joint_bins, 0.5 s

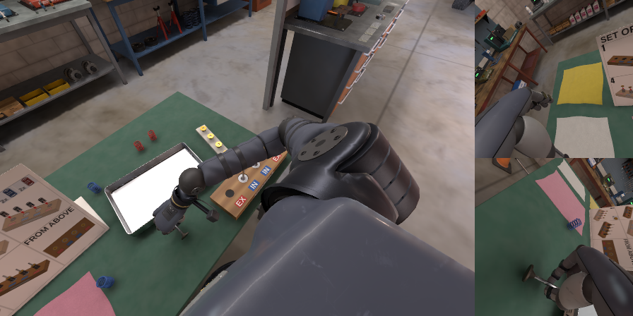R joints 33 45 -73 116 49 -46 -24, 370 -61 29, 18 -1 -98, 6 100 0, 0, tips 15 38 124, 16 55 126, 7 45 63, -10 42 56, -22 41 51. L joints 75 112 -68 119 73 -68 47, 370 560 341, 0 0 -100, -82 -57 0, 96, tips 15 12 123, 21 -106 124, 4 -106 125, -13 -107 122, -28 -104 102. Torso joints 824. Base. Head -50 55. Camera 97 -55 674, 37 -44 -82, -77 -64 0

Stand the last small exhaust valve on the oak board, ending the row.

118 131 131 139 94 131 137 0 129 128 128 128 128 128 128 128 128 127 129 127 128 128 128 128 128 128 128 128 128 128 255 128 128 128 128 128 128 128 128 128 128 128 128 128 128 128 128 128 128 128 128 128
